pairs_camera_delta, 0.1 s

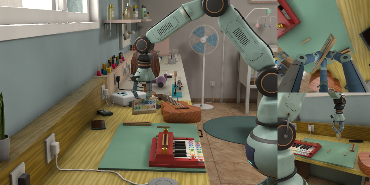R 25 35 1653, 0 98 20, -42 -18 89, 11, tips 0 -14 147, 12 6 144, -11 6 147. Base. Camera 521, -1 -98 -20

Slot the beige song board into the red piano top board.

position x=+16 y=+12 z=-59 rotation rx=-0.3 ry=-12.7 rz=-3.0 grip=-11 thumb thumb_x=+0 thumb_y=+5 thumb_z=-1 index index_x=+0 index_y=-2 index_z=-1 middle middle_x=+1 middle_y=-3 middle_z=-1 | base forward=+0 left=+0 turn_left=+0.0
